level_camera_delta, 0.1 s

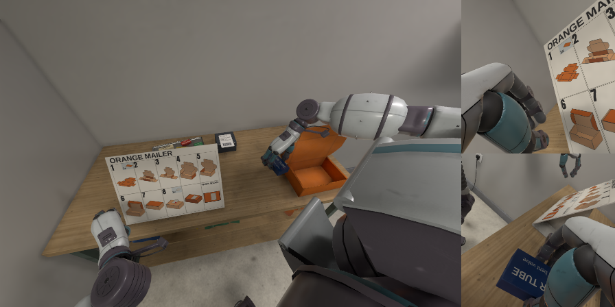R 212 537 479, 0 100 1, -91 0 -41, 53, tips 21 21 153, 30 94 154, 6 95 154. L -385 542 208, -45 79 41, 58 61 -54, 13, tips 21 -42 153, 30 -75 154, 6 -75 154. Base. Head -42 45. Camera 1523, 0 71 71, 100 0 0

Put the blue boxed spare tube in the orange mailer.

R556504479499508499485t500513498i500491499m500495499 L500500500500500500500t500500500i500500499 B500500500 E501500
